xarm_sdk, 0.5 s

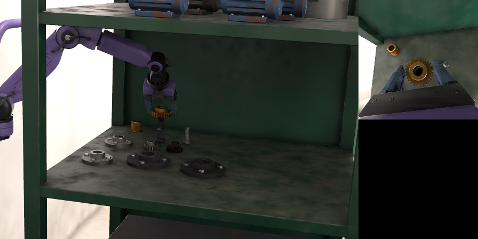R 549 267 1092, -5 60 -80, 100 9 0, 72. Camera 1018 -1588 1514, -21 95 -23, 97 23 5
arm.set_servo_cartesian([548.9, 267.2, 1092.0, 179.9, -36.9, 95.0])
arm.set_gripper_position(648)

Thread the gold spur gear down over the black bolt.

arm.set_servo_cartesian([548.5, 266.8, 1081.0, 179.8, -37.0, 95.1])
arm.set_gripper_position(506)
